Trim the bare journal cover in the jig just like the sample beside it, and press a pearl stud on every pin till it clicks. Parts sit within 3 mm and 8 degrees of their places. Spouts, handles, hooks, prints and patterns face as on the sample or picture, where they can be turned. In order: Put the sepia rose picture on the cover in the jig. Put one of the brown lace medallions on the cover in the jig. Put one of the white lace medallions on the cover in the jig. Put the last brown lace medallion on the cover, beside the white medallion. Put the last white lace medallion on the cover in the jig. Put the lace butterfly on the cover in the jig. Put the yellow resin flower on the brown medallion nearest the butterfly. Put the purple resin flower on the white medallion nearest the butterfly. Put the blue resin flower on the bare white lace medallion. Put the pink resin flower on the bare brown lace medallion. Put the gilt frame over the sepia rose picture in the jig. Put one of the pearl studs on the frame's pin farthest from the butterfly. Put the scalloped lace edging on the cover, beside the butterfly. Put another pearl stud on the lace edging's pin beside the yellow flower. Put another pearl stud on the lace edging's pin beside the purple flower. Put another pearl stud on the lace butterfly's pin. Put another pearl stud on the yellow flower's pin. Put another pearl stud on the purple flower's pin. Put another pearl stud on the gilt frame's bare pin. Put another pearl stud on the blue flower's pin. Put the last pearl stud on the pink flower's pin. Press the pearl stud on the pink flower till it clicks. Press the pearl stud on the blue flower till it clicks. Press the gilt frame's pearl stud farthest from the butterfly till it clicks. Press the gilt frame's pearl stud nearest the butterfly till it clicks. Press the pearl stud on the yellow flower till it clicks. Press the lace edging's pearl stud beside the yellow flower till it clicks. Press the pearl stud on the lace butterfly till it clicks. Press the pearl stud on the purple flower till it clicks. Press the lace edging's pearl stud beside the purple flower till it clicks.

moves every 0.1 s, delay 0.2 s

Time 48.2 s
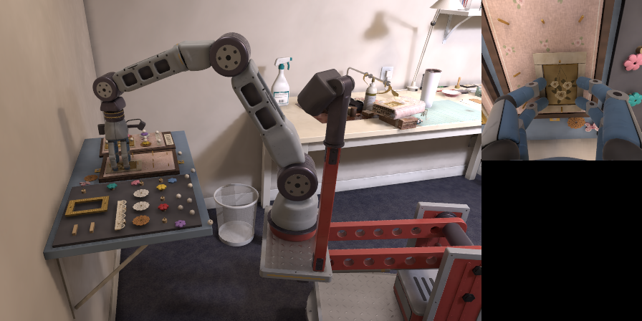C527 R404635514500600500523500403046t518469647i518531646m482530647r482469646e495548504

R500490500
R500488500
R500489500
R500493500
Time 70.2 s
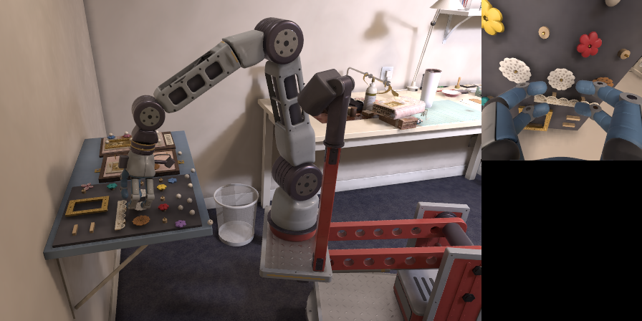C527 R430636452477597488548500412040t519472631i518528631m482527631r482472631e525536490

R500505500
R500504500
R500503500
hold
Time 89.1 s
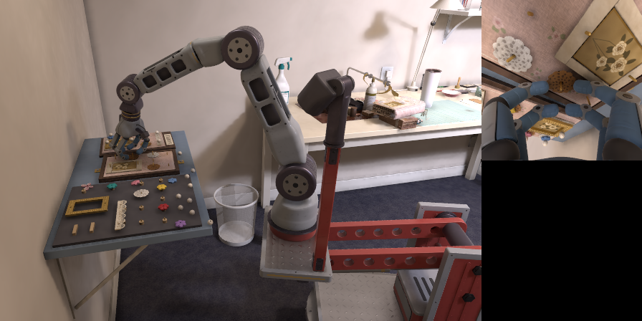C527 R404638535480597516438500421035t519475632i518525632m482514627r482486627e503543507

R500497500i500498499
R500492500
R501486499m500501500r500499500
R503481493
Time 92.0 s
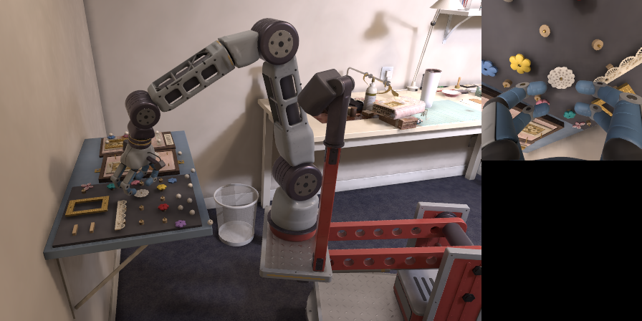C527 R426636473478597513449500414040t519472630i518528630m482527630r482473630e522537491

R500505500
R500503500
R500502500
hold
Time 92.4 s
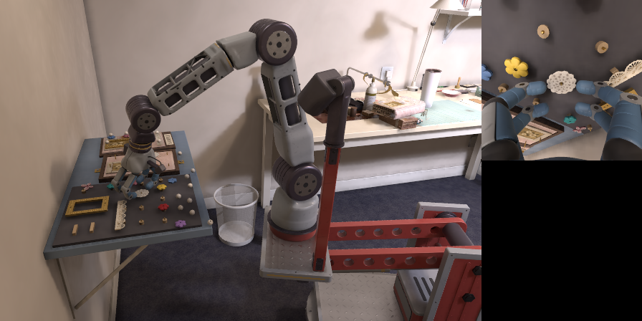C527 R426638473478597513449500414041t519472630i518528631m482528631r482472631e521537491

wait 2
R500501500t500504500i500497500m500497500r500503500
Rt500508500i500493500m500493500r500507500
R500501500t500511500i500490500m500490500r500510500
Rt500498500i500501500m500489500r500511500
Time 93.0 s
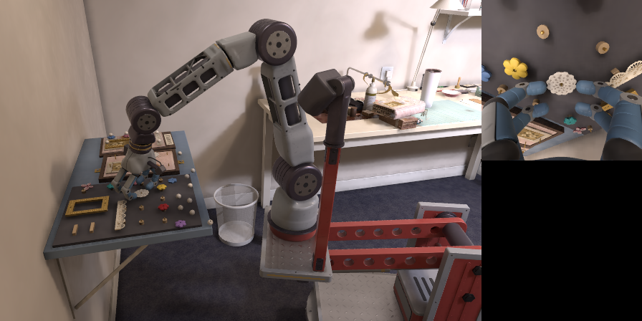C527 R426639473478597513449500414039t519472631i518528631m482527630r482473631e521537491

Rt500499498i500497498m500500499r500500499
Rt500501498i500493497m500500498r500500498
Rt500503499m500501498r500499498
Rt500505499i500493499m500497499r500503499
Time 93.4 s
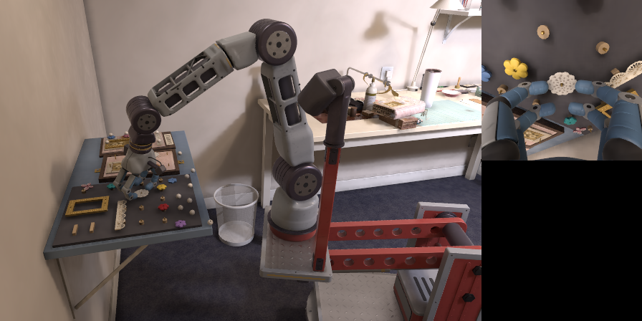C527 R426639473478597513449500414036t519474631i518526631m482517630r482483630e521537491

hold
Ri500493498
hold
R500500500
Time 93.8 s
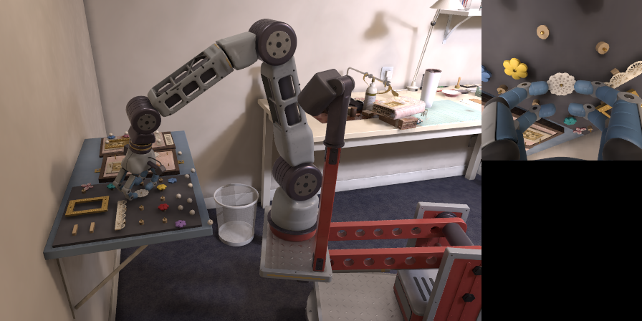C527 R426639473478597513449500414035t519475630i518525631m482517629r482483629e521537490

R500497500
R500491500
R498483502
R496478507t500506498i500491497m500498499r500502499
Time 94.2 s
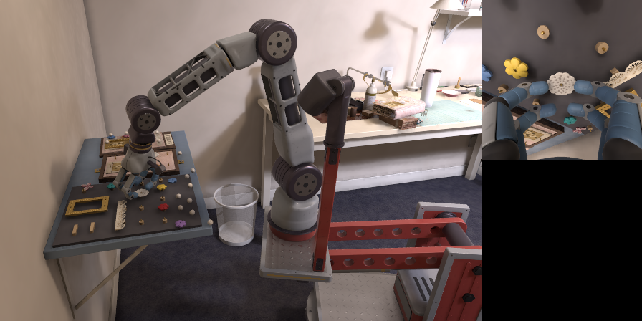C527 R426638473478597513449500414034t519475631i518525631m482516629r482484629e521537491

R488483519t500508498i500489497m500495499r500505499
R480491531t500509497i500488496m500495498r500505498
R474498539
R473499542
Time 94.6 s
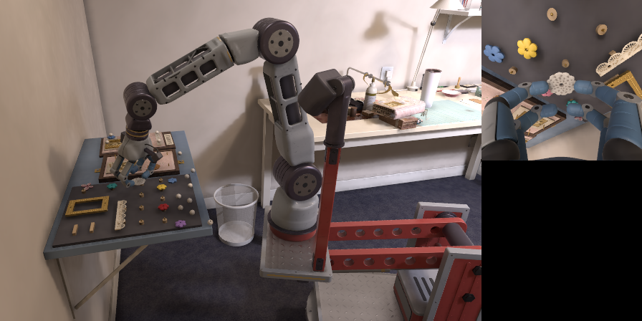C527 R422630479478597513449500414034t519475631i518525631m482514628r482487628e523537492

R473500543
R473500542
R473500542
R473500542
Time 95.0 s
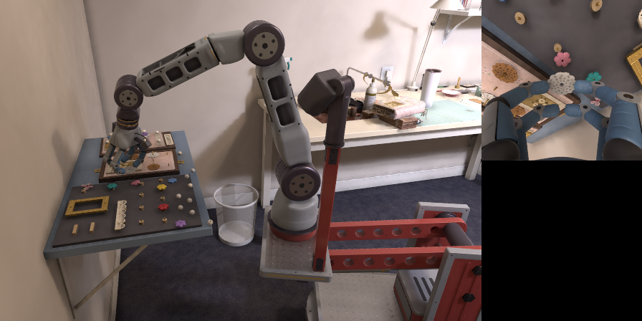C527 R411630496478597513449500414034t519476632i518525632m482511627r482489627e515539495

R473500542
R473500542
R474501540
R476501537
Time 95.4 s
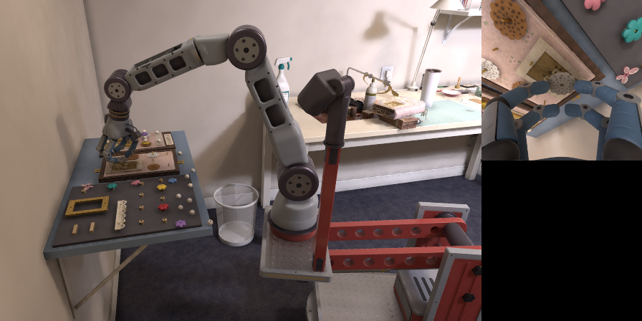C527 R400630515478597513449500414034t519476632i518525632m482511627r482489627e506542500

R481503530501501500500
R486506522
R492507512
R497506505500500501500
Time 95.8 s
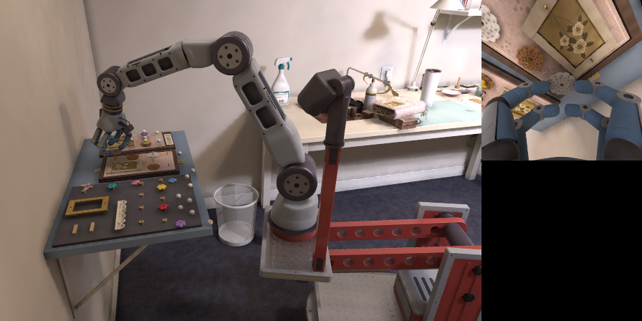C527 R391631529479597513448500415034t519476632i518525632m482511627r482489627e496547506

R499503501
hold
hold
hold
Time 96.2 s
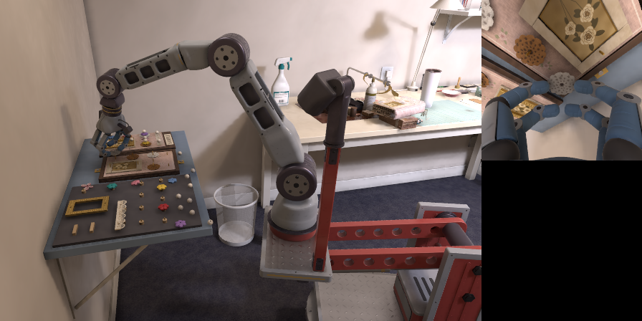C527 R390633531478597513448500415034t519476632i518525632m482511627r482489627e494548507

hold
R500500500500498500500
R501501501500495500500
R501502501500494500500
R501502500
R500503500
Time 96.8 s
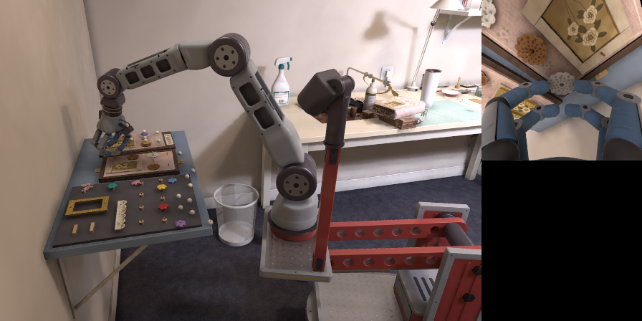C527 R390633531477597512452500412034t519476632i518525632m482511627r482489627e494548507

R500504500
R500506500
R500505500
R500505500
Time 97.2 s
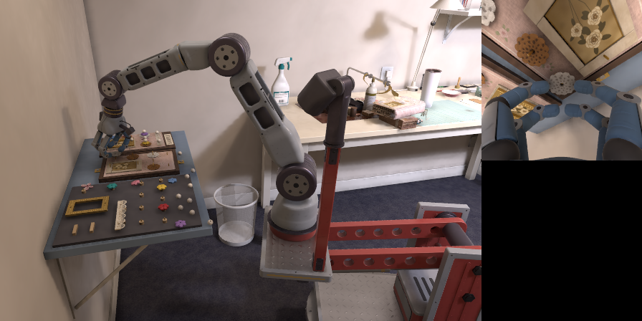C527 R390635531477597512454500411034t519476632i518525632m482511627r482489627e494548508

R500505500
R500506500
R500505500
R500505500
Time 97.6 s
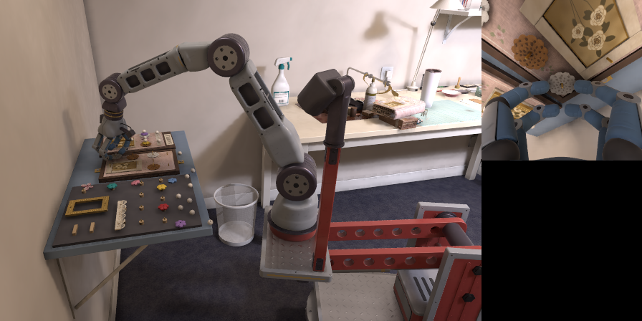C527 R390637531477597512454500411034t519476632i518525632m482511627r482489627e493549508

R500505500
R500504500
hold
hold
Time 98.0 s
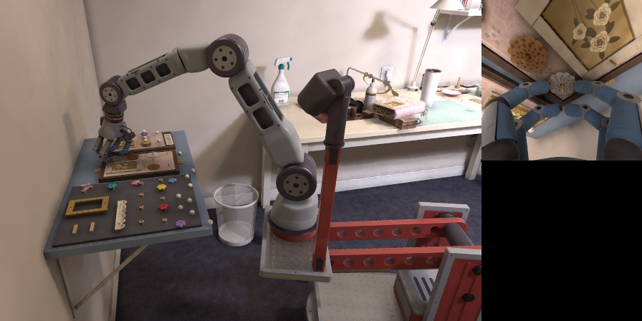C527 R390639531477597512454500411034t519476631i518526632m482511627r482489627e493549508

R500500500
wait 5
Rt500504498i500493497
R500499500t500500499i500499500
Rt500499500i500501500m500501500r500499500
Rt500499500
Rt500498500i500502500m500502500r500498500
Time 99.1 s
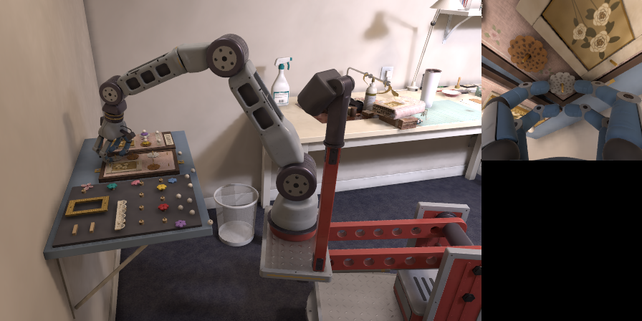C527 R390639531477597512454500411034t519476631i518525632m482511627r482489627e493549508

Rt500497500i500504499m500509502r500491502
Ri500504499m500512503r500488503
Rt500499500i500502499m500511503r500489503
R500499500t500501499i500500499m500507502r500493502
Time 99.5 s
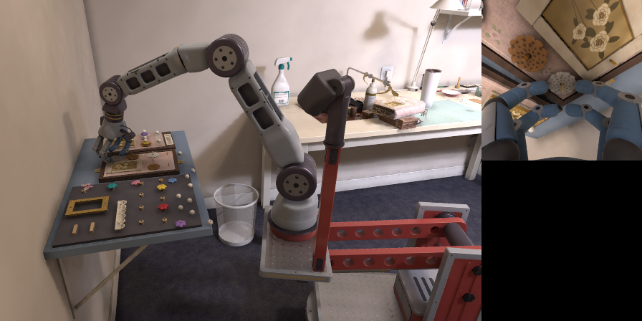C527 R390639531477597512454500411038t519474631i518527632m482514627r482486627e493549508

R500498500i500498499
R500493500t500501500i500498500
R500487498500499500500i500497500
R499483491500493500500
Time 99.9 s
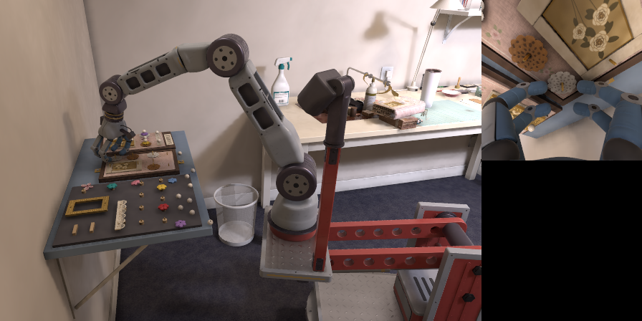C527 R390638531477597512454500411040t519473630i518529630m482525630r482475630e493549508

R497483482500485500500
R495489468500477499500
R494495457500471499500
R493499451500468499500
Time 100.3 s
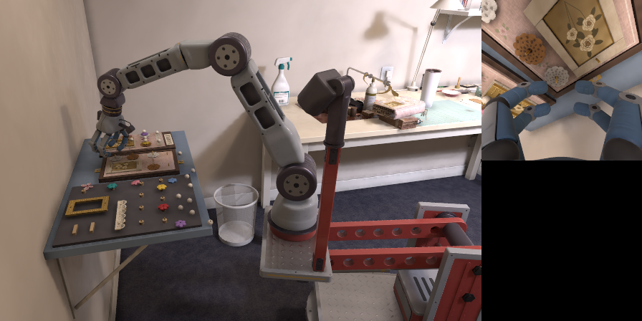C527 R389632528476597510463500407037t519474631i518526630m482525630r482475630e495548507

R493500451500467500500
R492501451500467499500
R492500451500468499500
R493501453499469499500
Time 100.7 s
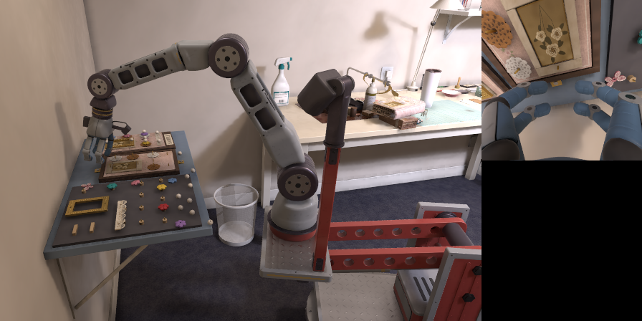C527 R386631508476597499507501400036t519474631i518526630m482525630r482475630e493548502

R494502457499471500500
R495507467500477500500
R496509477500483500500
R498510489500490500500
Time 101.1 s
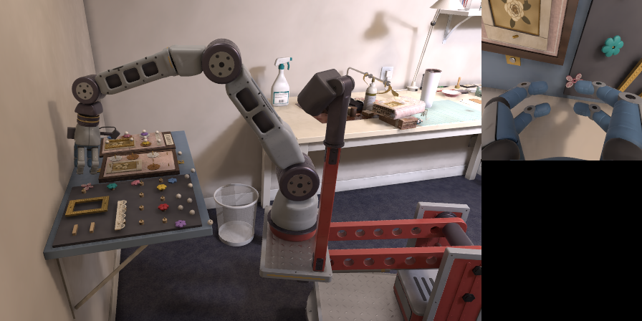C527 R383631488480597489550500414036t519474631i518526630m482525630r482475630e488551497

R499507497
hold
hold
hold
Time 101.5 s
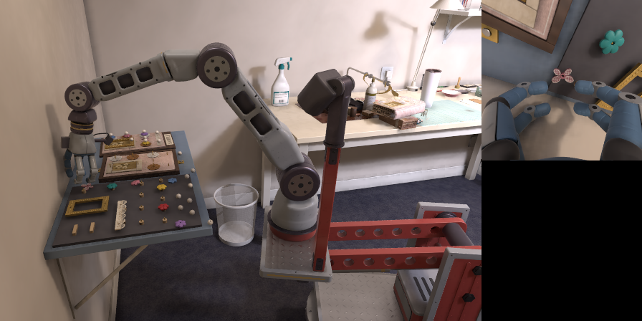C527 R382635482482597486564501423036t519474631i518526630m482525630r482475630e485553495

hold
hold
R501503501500505499500t500498500i500502500m500503500r500497500
R502506501500509499500
R502507501500511500500
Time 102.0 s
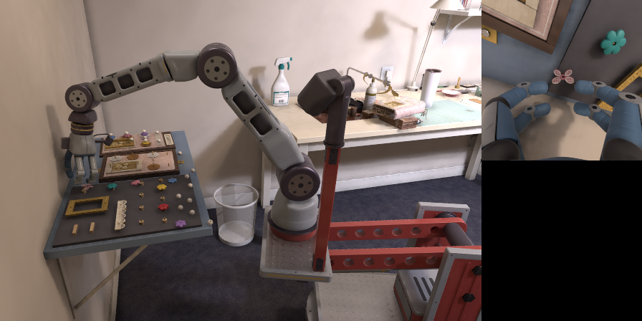C527 R382635482482597486563500423036t519474631i518526630m482525630r482475630e485553495

R502506501500511500500
R502506501500508500500
R501507500500504500500
R500506500
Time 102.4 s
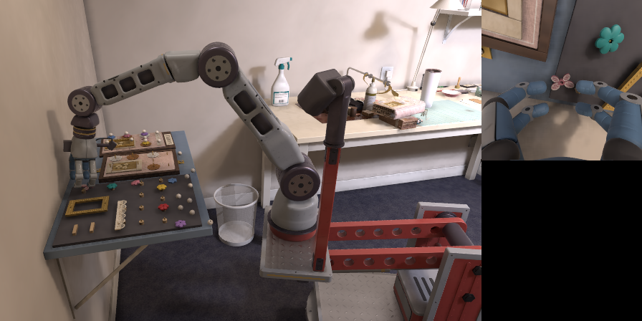C527 R383638483481598489551500414040t519472631i518528631m482528630r482472630e486553495

R500506500
R500504500
hold
R500501500
